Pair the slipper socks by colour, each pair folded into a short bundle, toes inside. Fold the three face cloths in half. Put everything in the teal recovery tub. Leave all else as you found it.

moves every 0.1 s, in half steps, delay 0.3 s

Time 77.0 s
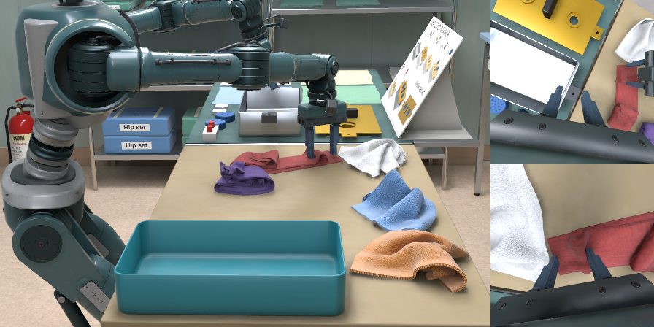C517 R545635689500600500408500461052e502566629 L519601736531595503512499401036e445558782

hold
hold
hold
R500502500
R500504500
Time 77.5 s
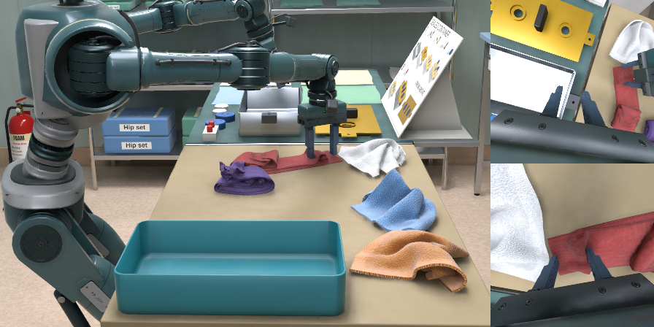C517 R545635689500600500408500461052e502566629 L523600737535594500502499400036e445558782

R500506500
R500508500
R500508500
R500508500
hold
L501502501
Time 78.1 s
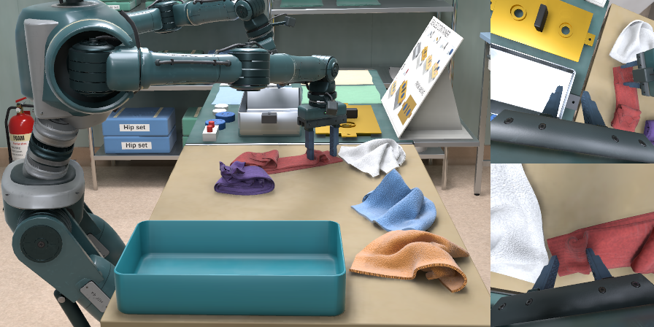C517 R545636689500600500408500461052e502567629 L523600737535594500502499400036e445558782

R499508501500500500495
R497508500
R496506499500500500494
R494508497
R494508497501500499495
R494506497
